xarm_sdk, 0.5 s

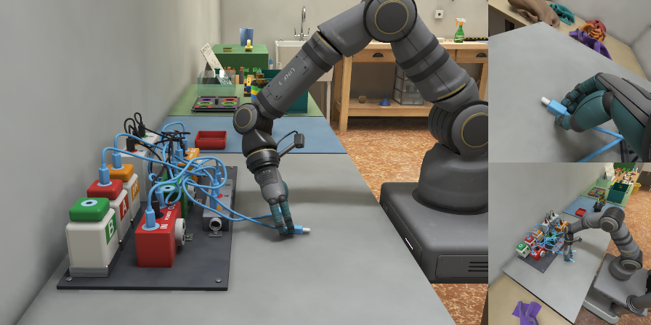R 396 81 15, -34 3 -94, 9 100 -1, 16, tips 13 25 105, 18 53 106, 3 55 105. Base. Camera 476 863 415, 0 -94 -33, -100 0 0
arm.set_servo_cartesian([396.2, 81.3, 15.4, -179.7, -20.0, 174.7])
arm.set_gripper_position(171)
arm.move_thumb(12.7, 25.0, 104.6)
arm.move_index(17.7, 52.9, 105.7)
arm.move_middle(3.4, 54.7, 105.0)
base.move(0.0, 0.0, 0.0)

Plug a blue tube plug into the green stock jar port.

arm.set_servo_cartesian([396.2, 81.2, 15.0, -179.6, -20.0, 174.7])
arm.set_gripper_position(101)
arm.move_thumb(12.6, 26.2, 103.9)
arm.move_index(17.8, 49.8, 104.9)
arm.move_middle(3.4, 46.2, 105.0)
